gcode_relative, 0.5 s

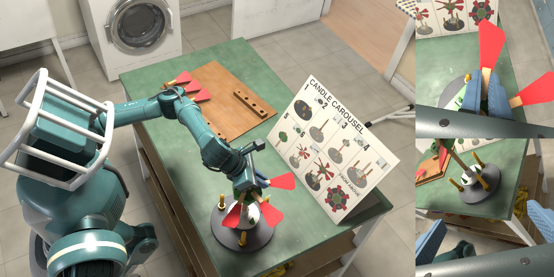R 318 -363 215, 57 65 -50, 58 -75 -31, 110. L 538 -104 253, 65 -10 -76, -19 -98 -4, 11. Base. Camera 224 -644 1180, 17 61 -77, 96 -27 0

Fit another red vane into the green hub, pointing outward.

T2 G91 G1 X0.2 Y0.5 Z-10.3 A0.0 B0.0 C0.0 S0.0
